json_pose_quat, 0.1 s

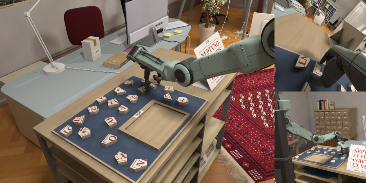R 572 -495 42, 0 0 -100, -60 -80 0, 35, tips 19 19 148, 19 93 150, 8 53 90, -13 48 80. Base. Camera 276 681 777, 27 -79 -55, -96 -29 -5
{"arm": {"position": [0.572, -0.495, 0.042], "rotation": [0.001, -0.948, 0.317, 0.001], "gripper": 0.035, "thumb": [0.019, 0.019, 0.148], "index": [0.019, 0.093, 0.150], "middle": [0.008, 0.053, 0.090], "ring": [-0.013, 0.048, 0.080]}, "base": [0.000, 0.000, 0.000]}

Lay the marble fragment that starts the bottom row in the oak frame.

{"arm": {"position": [0.572, -0.495, 0.038], "thumb": [0.019, 0.019, 0.149], "middle": [0.008, 0.052, 0.090], "ring": [-0.014, 0.048, 0.080]}}
